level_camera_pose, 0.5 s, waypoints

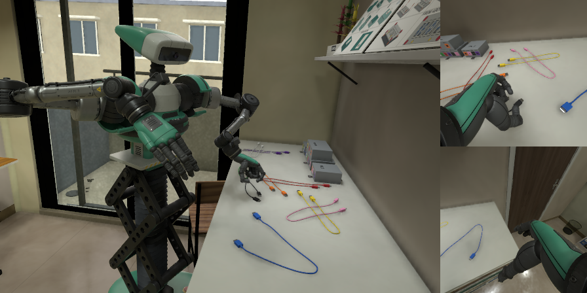R -84 247 677, 37 88 29, 61 1 -79, 96, tips 15 -12 123, 21 106 124, 4 106 125, -13 107 122, -28 104 102. L 162 493 1119, 15 89 -44, -95 0 -31, 16, tips 17 -25 106, 17 -69 108, 6 -44 74, -10 -40 66, -21 -39 59. Base. Camera 568, 2 29 96, 100 -5 0
R479562419537588529561501421096t500500500i500500500m500500500r500500500l500500500 L541623530515589456405500469016t500500500i500500500m500500500r500500500l500500500 B500500500

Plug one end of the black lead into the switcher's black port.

L543631534525588460414500449017l500500499
